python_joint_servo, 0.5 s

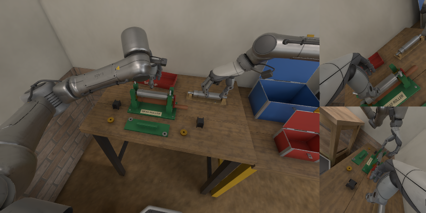R joints 88 64 -84 107 121 -48 -40, 608 -145 162, 0 0 -100, 3 100 0, 41, tips 14 22 134, 25 80 135, 7 79 135, -11 43 71. L joints 56 43 -46 123 43 -97 65, 630 117 183, -1 0 -100, -99 14 1, 47, tips 13 -19 134, 25 -83 135, 6 -82 136, -11 -83 131. Torso joints 675. Base. Head 9 47. Camera 135 12 572, 66 11 -74, 16 -99 0
right.servo_j([1.529, 1.121, -1.471, 1.869, 2.115, -0.844, -0.690])
right.gripper.move(0.041)
right.move_thumb(0.014, 0.022, 0.134)
right.move_index(0.025, 0.080, 0.135)
right.move_middle(0.007, 0.079, 0.135)
right.move_ring(-0.011, 0.043, 0.071)
left.servo_j([0.978, 0.756, -0.800, 2.151, 0.752, -1.694, 1.136])
left.gripper.move(0.047)
left.move_thumb(0.013, -0.019, 0.134)
left.move_index(0.025, -0.083, 0.135)
left.move_middle(0.006, -0.082, 0.136)
left.move_ring(-0.011, -0.083, 0.131)
torso.move(0.675)
base.move(0.000, 0.000, 0.000)
head.move(0.164, 0.828)

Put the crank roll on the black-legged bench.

right.servo_j([1.528, 1.122, -1.471, 1.870, 2.115, -0.843, -0.691])
right.gripper.move(0.042)
right.move_ring(-0.010, 0.044, 0.071)
left.servo_j([0.885, 0.695, -0.907, 2.101, 0.565, -1.642, 1.202])
left.gripper.move(0.048)
left.move_ring(-0.011, -0.084, 0.131)
